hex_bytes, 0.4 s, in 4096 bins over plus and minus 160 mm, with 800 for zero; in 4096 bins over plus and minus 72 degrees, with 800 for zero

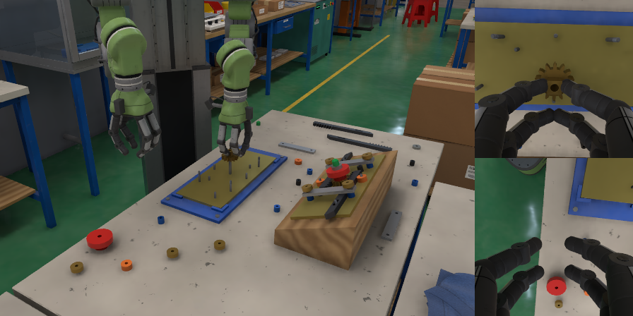R -238 432 903, 0 100 0, 93 0 -38, 24, tips 18 -20 146, 18 20 146, -18 20 146, -18 -20 147. L -4 502 1032, 0 100 0, 50 0 86, 11, tips 18 14 146, 18 -13 146, -18 -5 143, -18 6 143. Base. Camera 598, 0 45 89, 100 0 0

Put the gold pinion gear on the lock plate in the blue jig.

800800800800800800CEC8008008008008008008008008008008008007FB805877800800800FFF800800800800800800800800800800800800800800800
